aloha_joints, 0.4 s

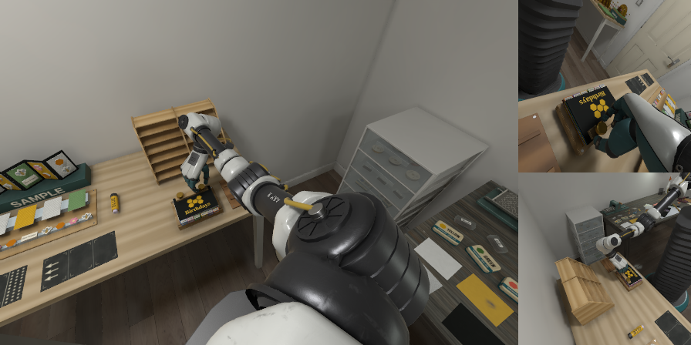R joints 42 25 54 55 -107 -99, 501 -354 80, 0 0 -100, -4 100 0, 18, tips 15 24 124, 15 70 125, 6 43 74, -10 40 66, -21 39 59. Torso joints 459. Base. Head -55 48. Camera 37 -70 710, 39 -55 -74, -82 -58 0
[0.738, 0.431, 0.935, 0.958, -1.862, -1.726, 0.19, 0.015, 0.024, 0.124, 0.015, 0.070, 0.125, 0.006, 0.043, 0.074, -0.010, 0.040, 0.066, -0.021, 0.039, 0.059, 0.459, 0.000, 0.000, 0.000, -0.956, 0.836]

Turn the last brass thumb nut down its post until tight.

[0.680, 0.454, 1.027, 1.007, -1.812, -1.602, 0.11, 0.015, 0.027, 0.124, 0.015, 0.062, 0.125, 0.006, 0.043, 0.074, -0.010, 0.040, 0.066, -0.021, 0.039, 0.060, 0.459, 0.000, 0.000, 0.000, -0.955, 0.836]
